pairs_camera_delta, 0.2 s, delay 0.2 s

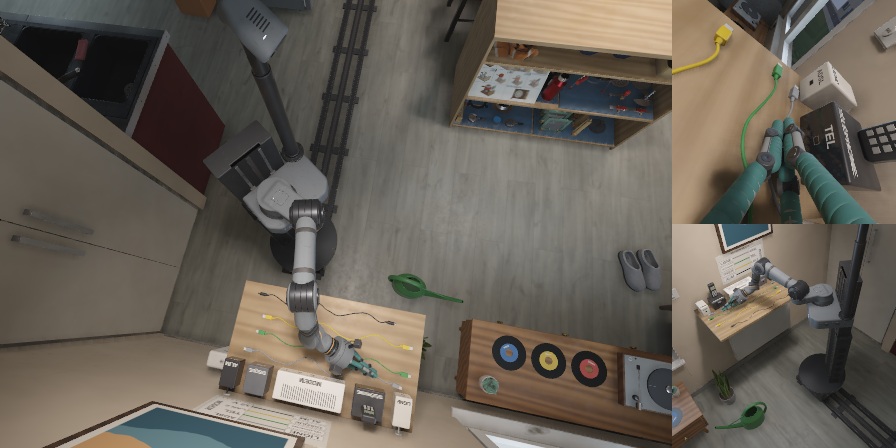R 140 560 1243, 76 58 29, 35 1 -94, 2. Base. Camera 1368, -6 -26 -96

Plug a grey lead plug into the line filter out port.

position x=-20 y=-15 z=+8 rotation rx=+1.0 ry=-1.3 rz=-0.7 grip=-2 | base forward=+0 left=+0 turn_left=+0.0
